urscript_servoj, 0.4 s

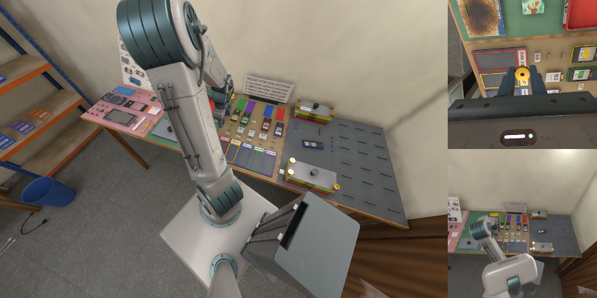R joints 11 20 -46 127 23 41 -92, 298 -298 128, 1 0 -100, 32 -95 0, 24. Torso joints 545. Base. Head -51 57. Camera -33 96 691, 34 -42 -84, -78 -63 0
servoj([0.1985, 0.3471, -0.8067, 2.2156, 0.3998, 0.7137, -1.6118])
rq_move(200)
set_torso([0.545])
set_base([0.000, 0.000, 0.0000])
set_head([-0.8939, 1.0014])

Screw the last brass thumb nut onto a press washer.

servoj([0.3997, 0.2745, -0.8964, 2.3245, 0.3565, 0.6706, -1.8933])
rq_move(218)
set_base([0.000, 0.000, -0.0002])
